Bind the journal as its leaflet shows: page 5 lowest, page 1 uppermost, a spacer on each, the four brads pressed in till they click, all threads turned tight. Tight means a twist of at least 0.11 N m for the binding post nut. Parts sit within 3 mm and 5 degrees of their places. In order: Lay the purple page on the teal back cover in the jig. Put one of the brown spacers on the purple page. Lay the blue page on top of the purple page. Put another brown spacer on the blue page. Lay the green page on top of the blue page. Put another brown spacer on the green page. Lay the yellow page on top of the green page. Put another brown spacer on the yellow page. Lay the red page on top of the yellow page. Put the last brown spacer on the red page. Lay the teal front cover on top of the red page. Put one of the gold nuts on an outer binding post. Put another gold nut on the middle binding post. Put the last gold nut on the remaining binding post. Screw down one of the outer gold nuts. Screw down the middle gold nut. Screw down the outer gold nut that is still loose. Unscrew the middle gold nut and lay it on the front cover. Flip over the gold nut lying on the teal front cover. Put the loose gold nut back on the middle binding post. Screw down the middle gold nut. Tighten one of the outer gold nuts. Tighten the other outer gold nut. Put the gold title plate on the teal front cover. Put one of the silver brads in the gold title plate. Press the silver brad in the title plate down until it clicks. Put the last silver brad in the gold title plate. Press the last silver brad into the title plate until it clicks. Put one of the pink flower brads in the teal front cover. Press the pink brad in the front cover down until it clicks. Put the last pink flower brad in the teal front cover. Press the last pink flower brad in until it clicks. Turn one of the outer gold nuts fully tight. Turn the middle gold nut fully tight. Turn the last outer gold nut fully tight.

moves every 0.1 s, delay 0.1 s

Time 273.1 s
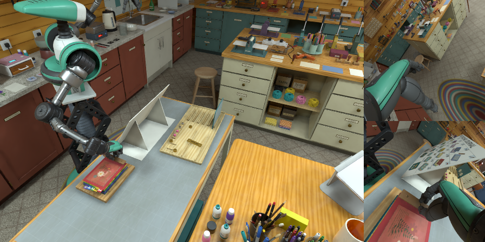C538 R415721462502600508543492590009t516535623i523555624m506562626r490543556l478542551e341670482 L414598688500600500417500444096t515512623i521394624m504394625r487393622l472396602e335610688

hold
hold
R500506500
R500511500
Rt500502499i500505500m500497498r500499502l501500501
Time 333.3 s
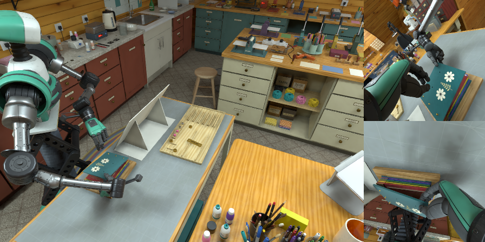C538 R414718428443509582495599486005t515538624i523558626m507558625r490543556l478542551e364654389 L400698456516597480440526576003t515462625i524444625m506444625r490460566l478461560e362672571

R500500501494500496500t500495500i500504499m500505500r500498507l500499504
R501500500489499493500t500499500l500499503
R501500499486498491500i500499500r500500504l500500502
R501500500485497490500t500497500i500502500m500503500r500500502
R501500500485497490500r500500502l501500502
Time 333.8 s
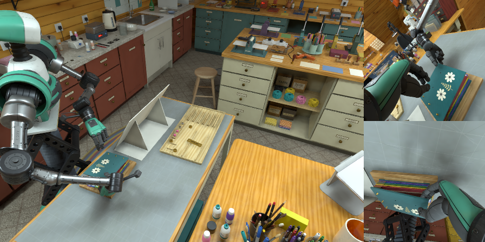C538 R415719427443523579503597474019t515531624i523565625m507565625r490541563l478540556e363649387 L400698456516597480440526576003t515462625i524444625m506444625r490460566l478461560e362672571

R502500499486498491500i500503500
R506501493490499494500l500500502e501492498
R509501488495499497500r500500501l500500502e508493500
R512496483i500499500e511494501
R512488482i500498500m500499500e509495501
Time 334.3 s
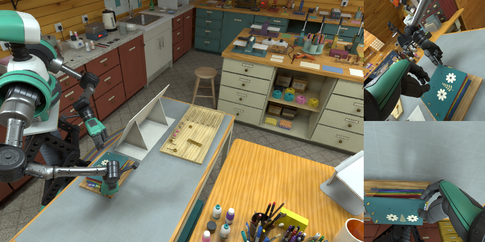C538 R417720424445545570516588456026t515528624i524568625m507569625r490540566l478540559e361643385 L400698456516597480440526576003t515462625i524444625m506444625r490460566l478461560e362672571

R512474482i500498500m500498500e506495500
R511465484m500497500e502493499
R506474490
hold
hold
